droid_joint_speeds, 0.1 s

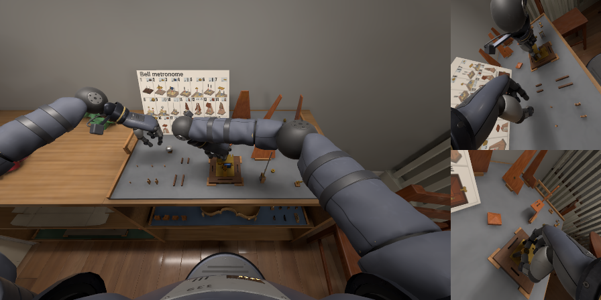R joints 78 -6 -95 70 62 -115 149, 518 27 898, 0 0 -100, 26 -97 0, 4, tips 18 33 106, 19 60 107, 7 45 63, -10 43 56, -22 41 51. L joints 74 62 -75 91 111 -66 -52, 533 273 966, 0 0 -100, -26 96 0, 7, tips 15 -31 124, 15 -63 125, 6 -44 74, -10 -40 66, -21 -39 60. Torso joints 703. Base. Head 0 50. Camera 127 1 1410, 64 0 -77, 0 -100 0

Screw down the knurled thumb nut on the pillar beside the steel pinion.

[0.03, 0.04, -0.02, 0.09, 0.05, 0.01, 0.14, 0.92, -0.001, -0.014, 0.002, -0.004, 0.013, 0.000, 0.000, 0.000, 0.000, 0.000, 0.000, 0.000, 0.000, 0.000, 0.000, 0.00, -0.01, 0.00, 0.00, 0.00, 0.00, 0.00, 0.93, 0.000, 0.000, 0.000, 0.000, 0.000, 0.000, 0.000, 0.000, 0.000, 0.000, 0.000, 0.000, 0.000, 0.000, 0.000, 0.000, 0.000, 0.000, 0.00, 0.00, 0.00]
